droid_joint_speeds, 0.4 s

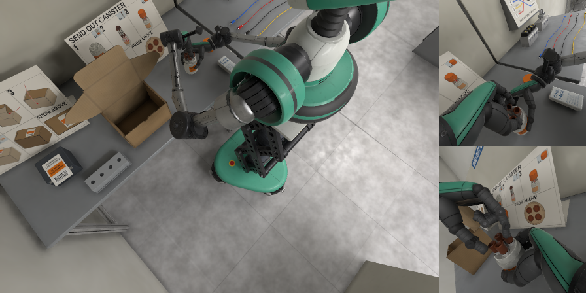R joints 22 7 -30 62 97 -46 -14, 478 85 942, -30 89 -34, 95 32 2, 52, tips 15 11 124, 21 77 125, 4 79 125, -12 80 122, -28 74 109. L joints 32 32 -38 100 57 -69 6, 471 67 1015, -19 -20 -96, -80 59 3, 19, tips 15 -23 125, 15 -71 125, 6 -43 72, -10 -41 65, -21 -39 58. Torso joints 420. Base. Camera -124 526 1846, 21 -25 -94, -72 -69 2

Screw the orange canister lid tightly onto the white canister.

[0.00, 0.00, 0.00, 0.00, 0.00, 0.00, 0.00, 0.62, 0.000, 0.000, 0.000, 0.000, 0.000, 0.000, 0.000, 0.000, 0.000, 0.000, 0.000, 0.000, 0.000, 0.000, 0.000, 0.04, 0.01, 0.02, 0.04, 0.02, -0.06, 0.04, 0.81, 0.000, 0.000, 0.000, 0.000, 0.000, 0.000, 0.000, 0.000, 0.000, 0.000, 0.000, 0.004, -0.001, 0.000, 0.003, 0.000, 0.000, 0.000, 0.000]
